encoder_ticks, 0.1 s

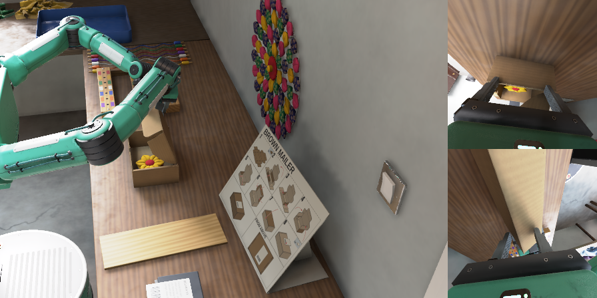R joints 110 20 -97 78 130 -78 148, 615 16 1013, -16 41 -90, -99 0 17, 50. L joints 101 46 -105 101 126 -51 130, 590 109 881, -1 -65 -76, 100 -1 0, 100. Torso joints 484. Base. Camera 478 -1476 1963, 20 77 -60, 97 -23 3
3299,2278,939,2936,3522,1159,3728,50,3197,2576,849,3201,3485,1468,3527,100,484,0,0,2048

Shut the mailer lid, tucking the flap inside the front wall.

3293,2307,928,3016,3494,1208,3764,50,3194,2570,840,3200,3473,1473,3531,100,483,0,0,2048
